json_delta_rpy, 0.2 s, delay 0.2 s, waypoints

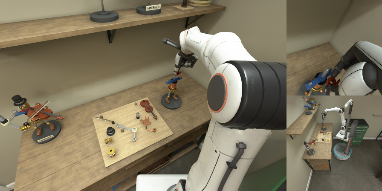R 714 -60 331, 7 14 -99, 85 -52 -1, 10, tips 23 45 177, 22 89 178, 9 63 90, -15 60 80, -31 59 73. Base. Head 0 45. Camera 23 156 803, 71 0 -71, 0 -100 0

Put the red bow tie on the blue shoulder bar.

{"arm": {"position": {"x": 52.3, "y": -6.6, "z": -2.5}, "rotation": {"roll": -0.9, "pitch": 0.0, "yaw": -19.0}, "grip": 0.00, "thumb": {"thumb_x": 0.9, "thumb_y": 7.0, "thumb_z": -1.6}, "index": {"index_x": 0.7, "index_y": -6.2, "index_z": -1.5}, "middle": {"middle_x": -0.1, "middle_y": -0.8, "middle_z": 0.4}, "ring": {"ring_x": 0.5, "ring_y": -0.3, "ring_z": 0.5}, "little": {"little_x": 1.0, "little_y": -1.0, "little_z": 0.4}}, "base": {"forward": 0.4, "left": -0.2, "turn_left": 0.0}}
